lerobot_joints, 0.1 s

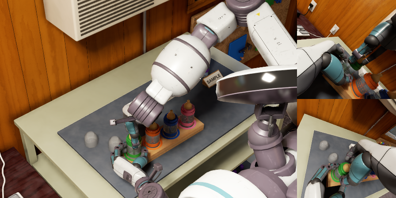R joints 142 23 -123 122 65 -83 133, 643 -26 133, 0 0 -100, 86 -51 0, 63, tips 22 16 153, 30 100 155, 5 100 154. L joints 47 37 -57 126 -35 -55 152, 636 -21 74, 59 -78 -22, -80 -60 0, 44, tips 22 -25 153, 30 -89 154, 6 -90 155. Torso joints 388. Base. Camera -217 691 1269, 56 -51 -66, -67 -74 1
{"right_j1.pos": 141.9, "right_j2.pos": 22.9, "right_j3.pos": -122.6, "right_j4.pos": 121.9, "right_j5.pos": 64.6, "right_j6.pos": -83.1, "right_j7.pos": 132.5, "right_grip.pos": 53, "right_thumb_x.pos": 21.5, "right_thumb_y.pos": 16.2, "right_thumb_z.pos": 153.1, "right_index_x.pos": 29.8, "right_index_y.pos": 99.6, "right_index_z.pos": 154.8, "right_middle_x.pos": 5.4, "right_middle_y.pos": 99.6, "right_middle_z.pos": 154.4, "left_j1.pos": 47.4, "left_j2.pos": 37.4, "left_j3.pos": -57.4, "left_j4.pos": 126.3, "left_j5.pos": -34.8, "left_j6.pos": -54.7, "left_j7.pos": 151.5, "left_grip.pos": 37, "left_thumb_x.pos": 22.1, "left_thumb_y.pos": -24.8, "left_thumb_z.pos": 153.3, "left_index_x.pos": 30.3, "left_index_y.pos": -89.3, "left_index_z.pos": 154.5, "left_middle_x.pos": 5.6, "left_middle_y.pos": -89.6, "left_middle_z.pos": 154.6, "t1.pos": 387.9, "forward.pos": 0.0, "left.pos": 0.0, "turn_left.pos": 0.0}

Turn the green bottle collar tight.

{"right_j1.pos": 143.9, "right_j2.pos": 30.1, "right_j3.pos": -125.7, "right_j4.pos": 126.4, "right_j5.pos": 52.5, "right_j6.pos": -66.7, "right_j7.pos": 110.8, "right_grip.pos": 53, "right_thumb_x.pos": 21.6, "right_thumb_y.pos": 16.4, "right_thumb_z.pos": 153.1, "right_index_x.pos": 29.5, "right_index_y.pos": 99.8, "right_index_z.pos": 154.8, "right_middle_x.pos": 5.4, "right_middle_y.pos": 99.4, "right_middle_z.pos": 154.4, "left_j1.pos": 47.5, "left_j2.pos": 37.3, "left_j3.pos": -57.4, "left_j4.pos": 126.5, "left_j5.pos": -34.8, "left_j6.pos": -54.9, "left_j7.pos": 151.4, "left_grip.pos": 25, "left_thumb_x.pos": 26.1, "left_thumb_y.pos": -57.9, "left_thumb_z.pos": 144.2, "left_index_x.pos": 29.3, "left_index_y.pos": -67.5, "left_index_z.pos": 148.7, "left_middle_x.pos": 5.7, "left_middle_y.pos": -77.8, "left_middle_z.pos": 150.7, "t1.pos": 387.4, "forward.pos": 0.0, "left.pos": 0.1, "turn_left.pos": 0.0}
